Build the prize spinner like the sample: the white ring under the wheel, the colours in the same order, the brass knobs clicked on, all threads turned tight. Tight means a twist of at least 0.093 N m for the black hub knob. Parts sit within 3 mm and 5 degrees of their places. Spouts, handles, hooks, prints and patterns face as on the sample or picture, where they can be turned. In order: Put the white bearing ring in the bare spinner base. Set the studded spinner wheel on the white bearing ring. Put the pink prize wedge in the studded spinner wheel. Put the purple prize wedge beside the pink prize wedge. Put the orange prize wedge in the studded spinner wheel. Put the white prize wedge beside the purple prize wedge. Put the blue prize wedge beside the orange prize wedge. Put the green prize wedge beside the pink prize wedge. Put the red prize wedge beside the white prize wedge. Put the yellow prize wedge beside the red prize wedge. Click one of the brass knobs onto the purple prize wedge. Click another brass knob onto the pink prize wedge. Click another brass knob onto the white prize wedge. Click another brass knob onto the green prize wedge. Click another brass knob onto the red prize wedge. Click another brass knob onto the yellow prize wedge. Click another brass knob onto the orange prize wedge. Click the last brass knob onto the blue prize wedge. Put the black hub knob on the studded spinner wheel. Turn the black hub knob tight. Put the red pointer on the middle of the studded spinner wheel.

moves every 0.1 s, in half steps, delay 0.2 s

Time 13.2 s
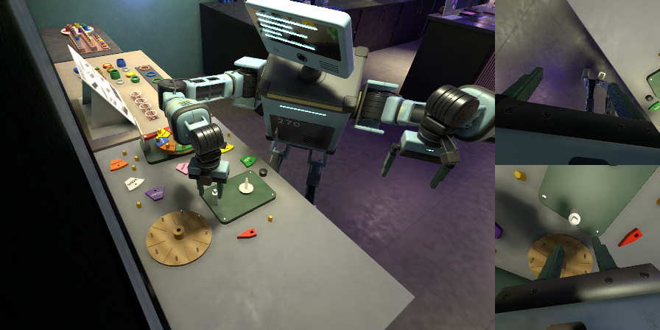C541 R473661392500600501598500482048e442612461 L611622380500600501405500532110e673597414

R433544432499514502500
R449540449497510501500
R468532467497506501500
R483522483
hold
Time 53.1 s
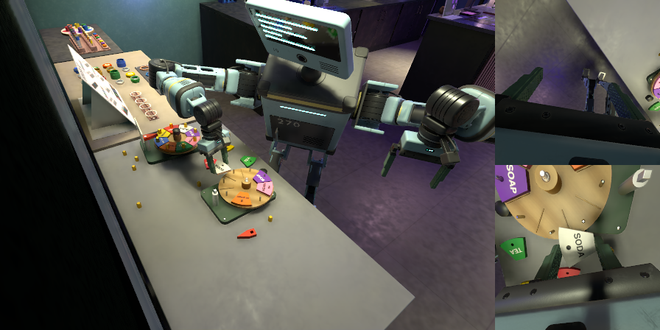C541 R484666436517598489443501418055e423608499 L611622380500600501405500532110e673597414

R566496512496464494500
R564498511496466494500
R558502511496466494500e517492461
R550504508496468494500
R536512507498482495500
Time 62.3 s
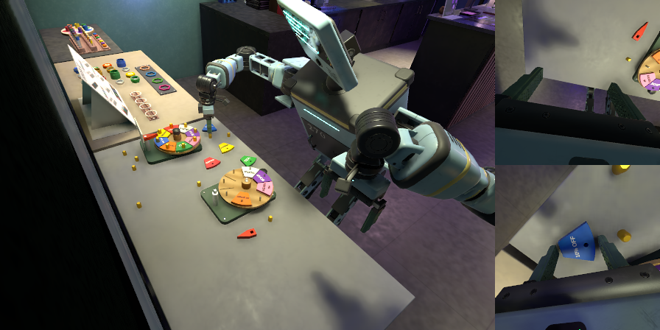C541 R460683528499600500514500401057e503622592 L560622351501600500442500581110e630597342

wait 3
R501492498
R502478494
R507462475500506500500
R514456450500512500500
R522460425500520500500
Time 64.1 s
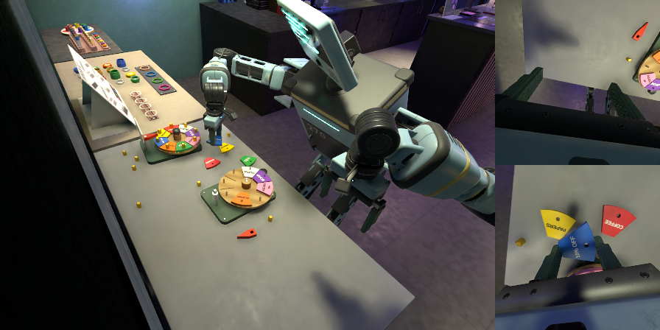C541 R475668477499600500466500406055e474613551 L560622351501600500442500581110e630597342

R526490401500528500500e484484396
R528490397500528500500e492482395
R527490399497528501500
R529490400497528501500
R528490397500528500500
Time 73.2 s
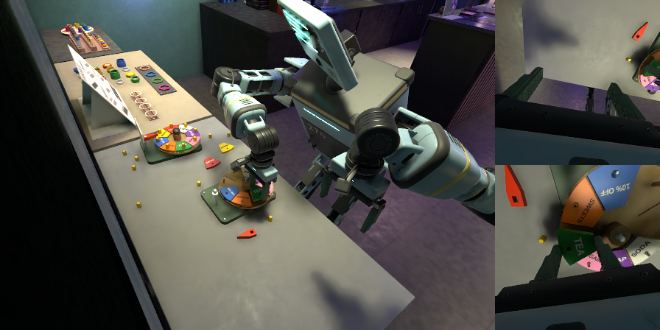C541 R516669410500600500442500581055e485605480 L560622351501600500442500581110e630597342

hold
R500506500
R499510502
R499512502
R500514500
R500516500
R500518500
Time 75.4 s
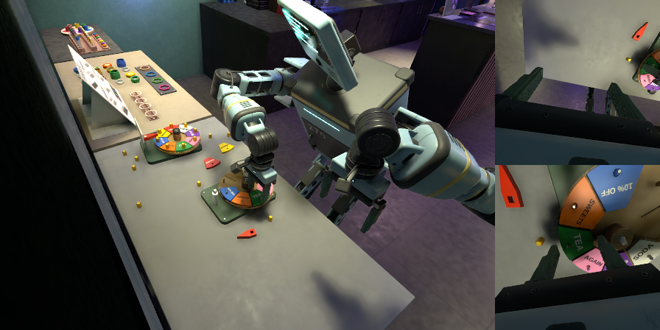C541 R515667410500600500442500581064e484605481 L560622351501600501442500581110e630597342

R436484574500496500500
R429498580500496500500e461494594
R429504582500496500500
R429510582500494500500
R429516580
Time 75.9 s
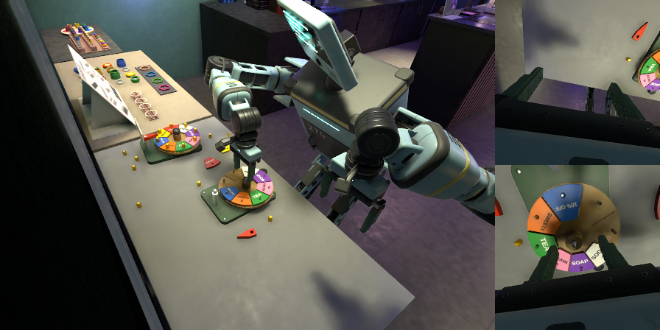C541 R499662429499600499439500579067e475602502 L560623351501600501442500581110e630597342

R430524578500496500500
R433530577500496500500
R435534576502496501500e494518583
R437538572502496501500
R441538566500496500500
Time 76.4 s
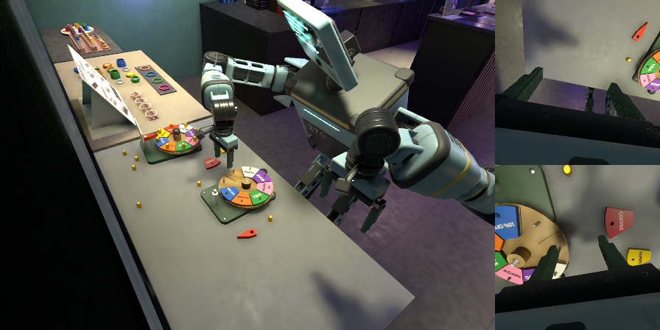C541 R480669450499600499436500577067e471608527 L560622351501600501442500581110e630597342

R453532553
R467522537500498500500
R482512519
hold
R499502502
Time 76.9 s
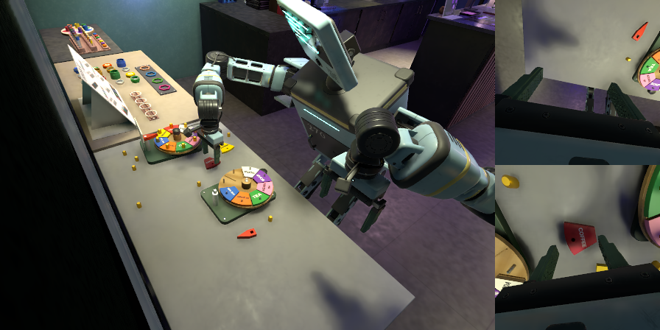C541 R469676463500600499434500575067e471613540 L560622351501600500442500581110e630597342

hold
hold
R500506500
R500514500
R500524500
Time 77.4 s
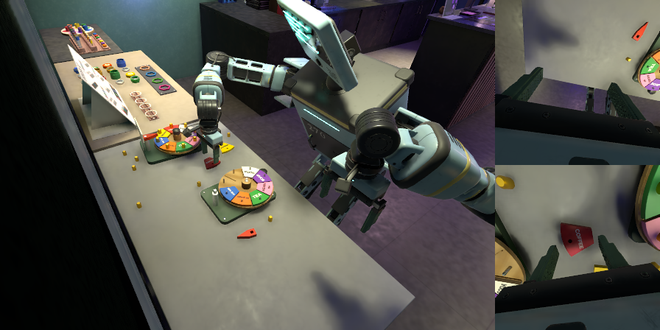C541 R469677463499600500434500575067e471613540 L560622351501600500442500581110e630597342

R500530500
R500526500
R500518500500500500477
R500510500
hold
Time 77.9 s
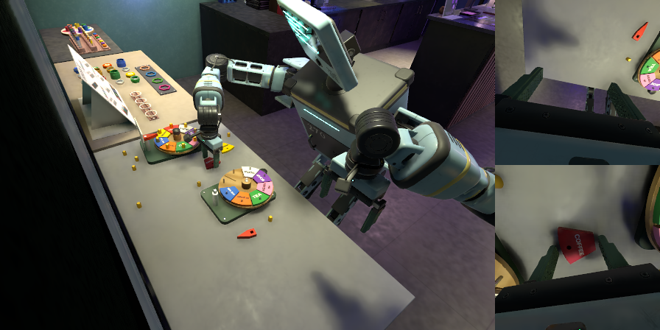C541 R469683463500600500434500575067e471616540 L560622351501600500442500581110e630597342

hold
hold
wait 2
R501488496e500486494
R505476493500498500500
R509474493500488500500
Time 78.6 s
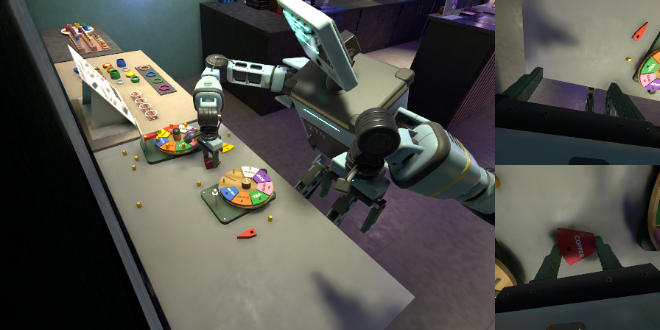C541 R469683463499600500434500575055e471615539 L560622351501600500442500581110e630597342

R512480492500476500500
R510484491500466500500
R507488492500462500500
R507490492500462500500
R510492491500462500500
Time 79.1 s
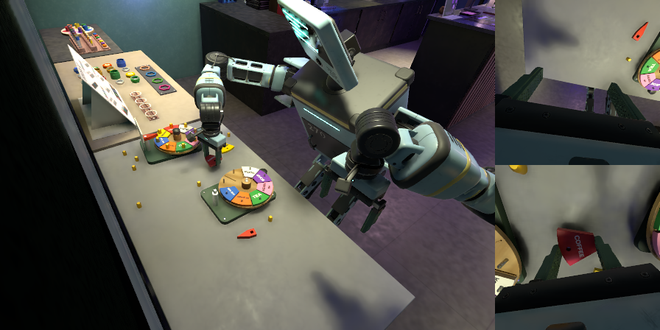C541 R472678461499600500418500558055e471613538 L560622351501600501442500581110e630597342

R510492491500460500500
R511492489500462500500
R511490489500462500500
R512490490500462500500e499488487
R512490490500462500500
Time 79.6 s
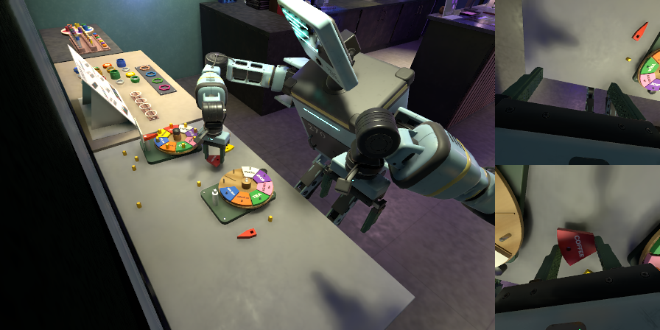C541 R474675458499600500403499525055e471612535 L560622351501600500442500581110e630597342

R513492488500462500500
R511492487500460500500
R511492489500462500500
R511492489500462500500
R512492490501462498500
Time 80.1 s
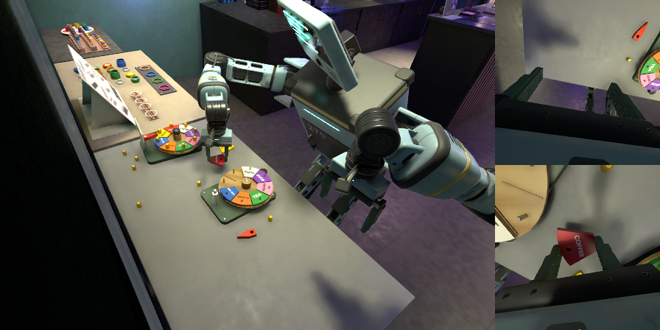C541 R477673455499600500401499489055e471611532 L560622351501600500442500581110e630597342

R512492490501462498500
R511492489500462500500
R511492489500460500500
R511494489500462500500e499494487
R511494489500462500500e502490490
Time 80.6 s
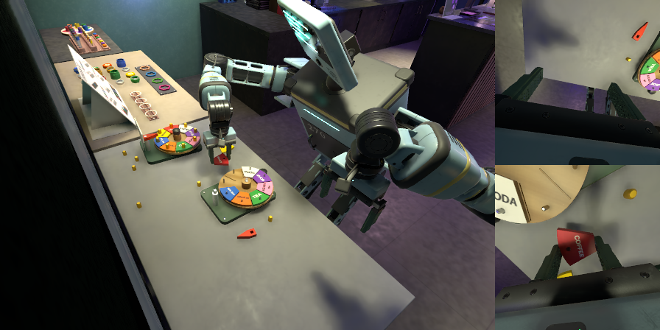C541 R481671452500600500411500454055e470611529 L560622351501600500442500581110e630597342

R510494491500462500500
R510494491500462500500
R511492489500462500500
R511494489500462500500
R511494489500462500500
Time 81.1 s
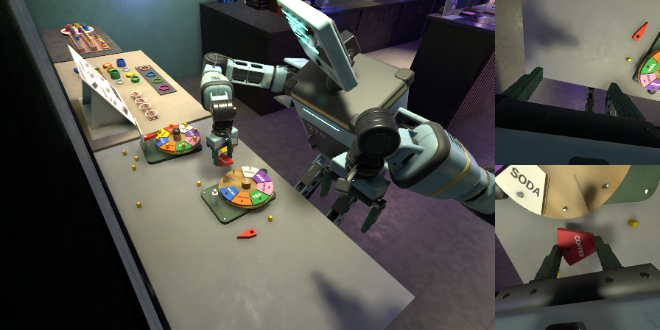C541 R483669449499600500433500425055e470609525 L560622351501600500442500581110e630597342

R512494490500460500500
R513494488500460500500
R513494488500462500500
R513494488500462500500e502494484
R513494488500462500500e502494484
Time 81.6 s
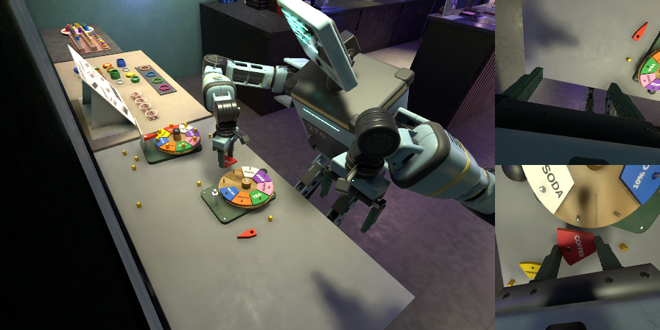C541 R487667446499600500465500406055e470610522 L560622351501600500442500581110e630597342

R513496488500462500500e502498484
R513496488500462500500e501500485
R513496488498462499500e502498484
R511496487500462500500e501500485
R511498487500462500500e503502486
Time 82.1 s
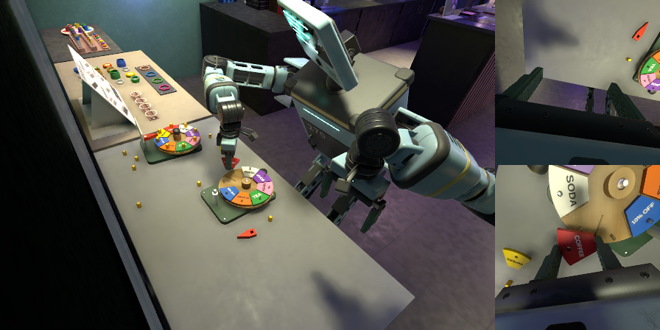C541 R490666443499600500500500400055e471609518 L560622351501600500442500581110e630597342

R512498490500462500500e502502484
R512496490500462500500e502496490
R510498491500462500500
R510502491500462500500
R508504490500462500500
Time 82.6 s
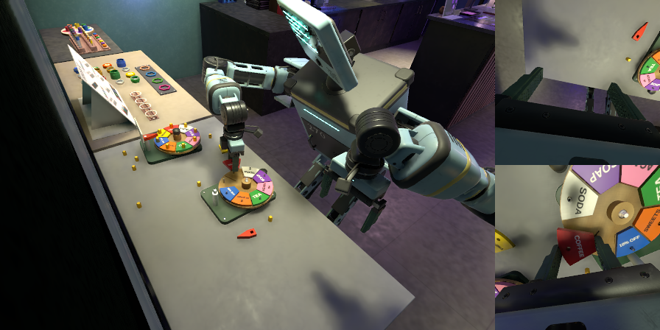C541 R493665440499600500536500407055e471609514 L560622351501600500442500581110e630597342

R507506492500464500500
R507514494500476500500
R508520495
R506516496
hold
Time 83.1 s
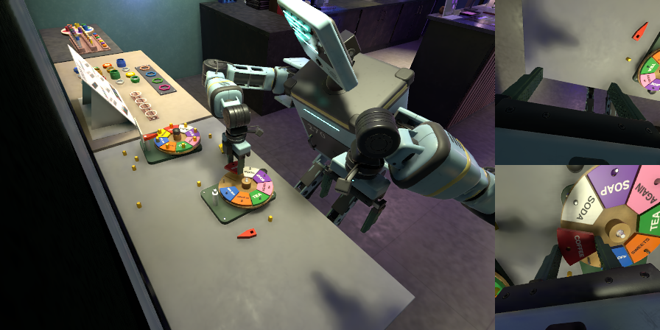C541 R496668438499600499558500419055e471611511 L560622351501600500442500581110e630597342

R500500500
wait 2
R500504500
R500508500
R500512500
R500514500
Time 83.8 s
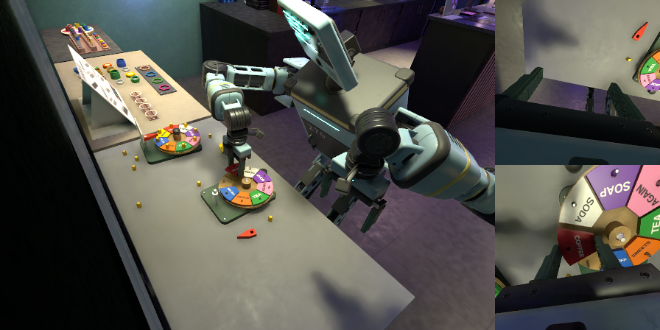C541 R496670437499600499558500419055e471612511 L560622351501600500442500581110e630597342

R500518500
R500518500
R500516500
R500514500
hold
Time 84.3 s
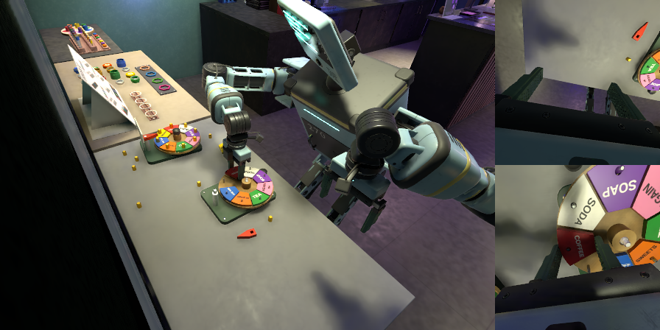C541 R496674437499600499558500419055e471614511 L560622351501600500442500581110e630597342

hold
hold
R500500500500500500510
R500500500500500500509
hold
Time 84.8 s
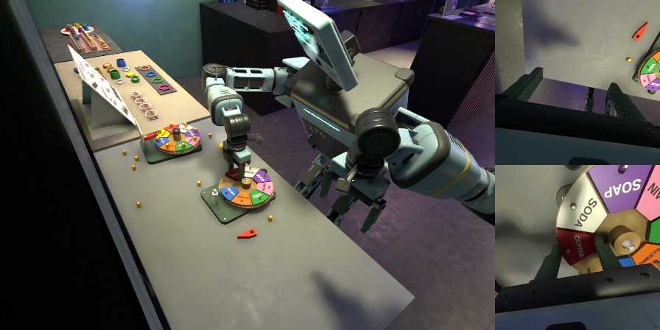C541 R496675437499600499558500419056e471615511 L560622351501600500442500581110e630597342

hold
R500498500
R500488500
R499474504
R494458521500498500500e499474521
R490454545501496498503e497472548 Le500500500
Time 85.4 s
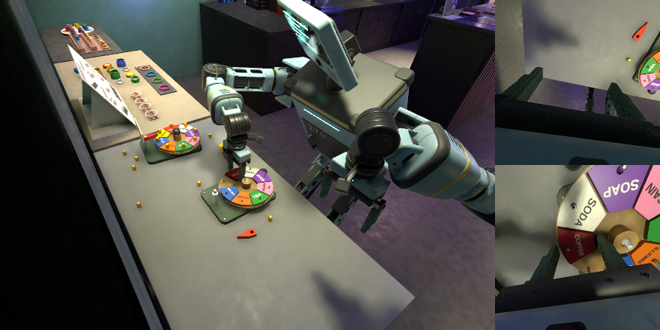C541 R496673438499600499558500419064e471613511 L560622351501600501442500581110e630597342

R481476574501496498500e493486576
R474504593500494500500
R473524605500492500500
R473524605500490500500
R474524603502492501500
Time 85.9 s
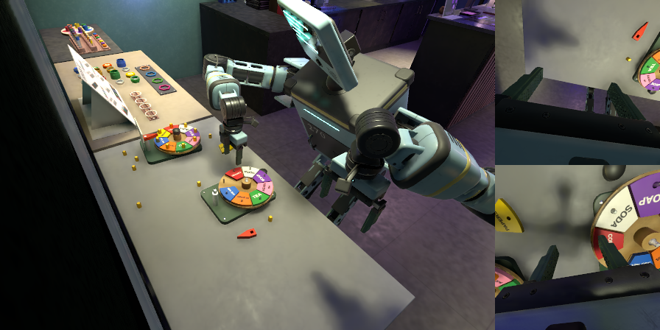C541 R490669458499600499562500422067e471612533 L560623351501600501442500581110e630597342

R473524601502492501500
R475524595501492498500
R479522586501494498500e537510591
R485516563500496500500
R490508537
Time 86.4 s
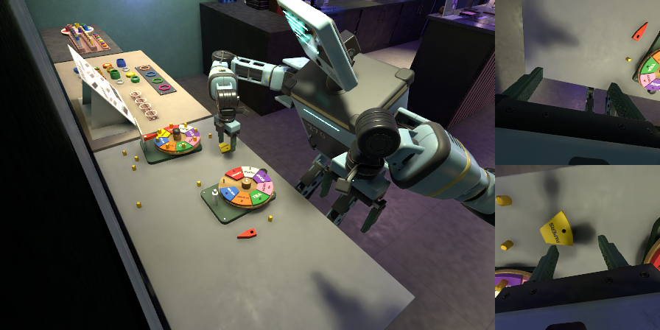C541 R484675484500600499568500427067e478617562 L560622351501600501442500581110e630597342

R496504518502498501500
hold
hold
R498506499
R498514499
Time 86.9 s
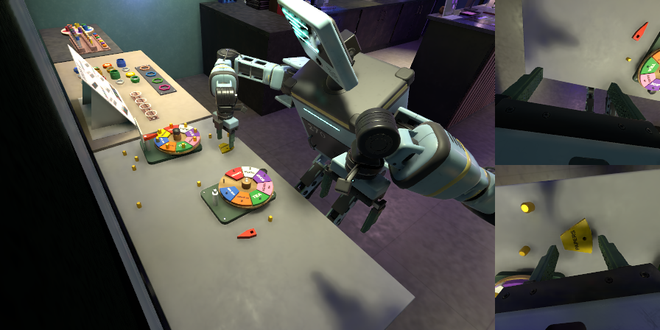C541 R482677489499600500569500428067e481618567 L560622351501600501442500581110e630597342

R500524500
R499530502
R499528502
R500520500500500500477
R500510500
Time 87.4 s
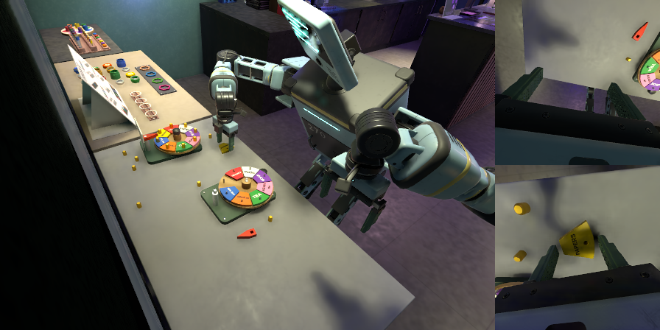C541 R482683490499600500569500428067e481620567 L560622351501600500442500581110e630597342

R500504500
hold
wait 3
R500490496
R501478492500502500500
R501474485500512500500
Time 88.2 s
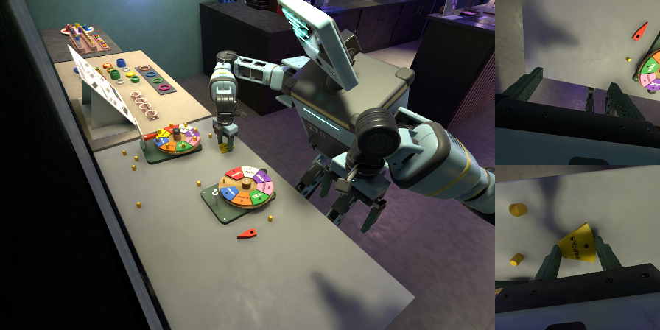C541 R482683489499600500569500428055e481620566 L560622351501600500442500581110e630597342

R503478480500524500500
R503482475500532500500
R502486473500536500500
R503488469500538500500e485488471
R504490467500536500500e485486465
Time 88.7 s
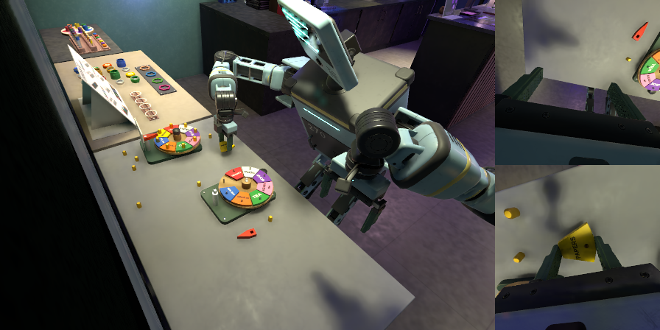C541 R483678484499600500551500414055e478618561 L560622351501600500442500581110e630597342

R504490467500536500500
R504490467499538502500
R504492467500538500500
R504490467498536499500
R504490467498538499500
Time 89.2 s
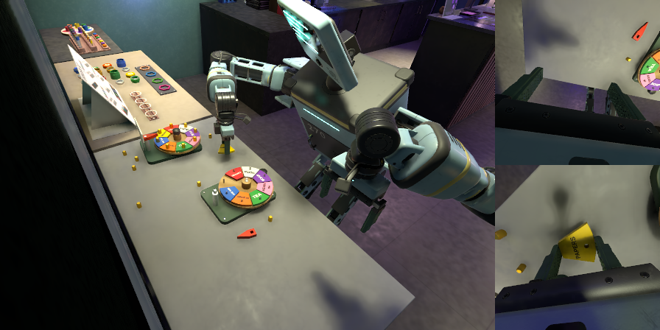C541 R484675475499600500518500402055e474616552 L560622351501600500442500581110e630597342

R504490467500538500500
R503490469500536500500
R504490467500536500500e493486467
R504492467500538500500
R504492467500538500500
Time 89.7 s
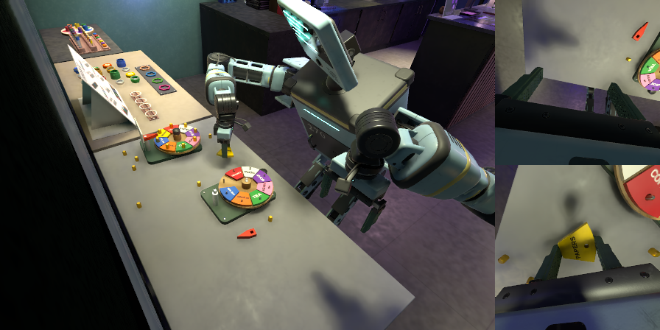C541 R485672466500600500483500401055e472614543 L560622351501600500442500581110e630597342

R504490467500536500500
R504490467499536502500
R504492467499538502500
R503492469500538500500
R503492469500536500500
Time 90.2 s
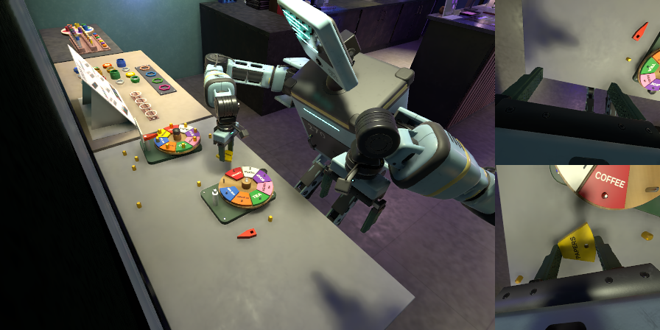C541 R486670457499600500450499413055e471612533 L560622351501600500442500581110e630597342

R504492467498538499500
R504492467498538499500e500486466
R504492467500536500500
R504492467500536500500
R504494467500538500500
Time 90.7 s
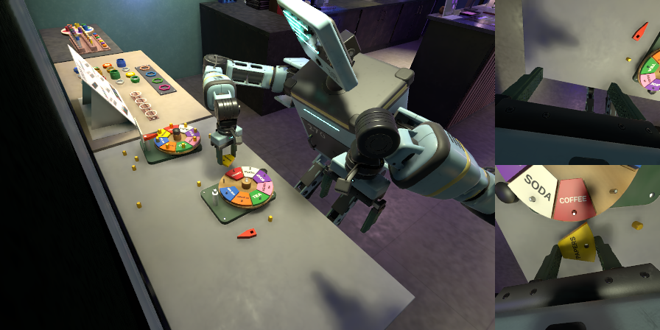C541 R487668448499600499423499436055e470610524 L560622351501600500442500581110e630597342

R504496467500538500500
R504496467500536500500
R504496467500536500500
R504496467500538500500
R504496467497538501500
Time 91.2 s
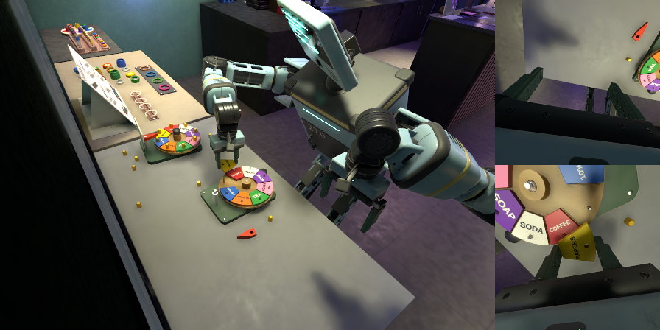C541 R488666439500600500406500466055e471609515 L560622351501600500442500581110e630597342

R503496469497536501500
R503496469500536500500
R502498471500538500500
R502504473500536500500
R502508477500532500500e507496475
